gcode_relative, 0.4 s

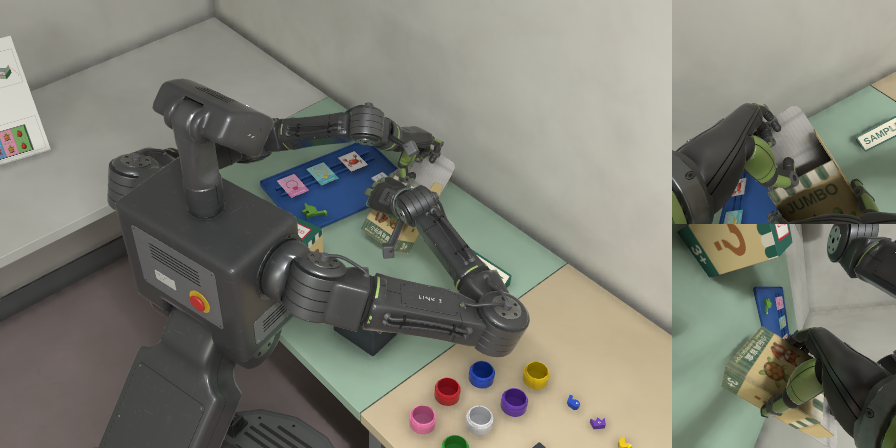R 458 -101 134, 61 6 -79, -4 100 5, 96, tips 16 -12 123, 22 105 124, 4 100 126, -13 99 122, -28 105 102. L 545 -111 197, 13 -14 -98, -97 18 -16, 29, tips 16 -16 107, 16 -77 107, 6 -43 74, -10 -42 64, -22 -39 59. Base. Camera -682 -845 1396, 57 45 -69, 61 -79 -2

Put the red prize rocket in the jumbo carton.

T1 G91 G1 X0.0 Y0.0 Z0.0 A0.0 B0.0 C0.0 S85.3
T2 G91 G1 X0.2 Y3.5 Z25.0 A0.0 B0.0 C0.0 S29.4
T2 M100 (ring) 0.0 1.3 0.4
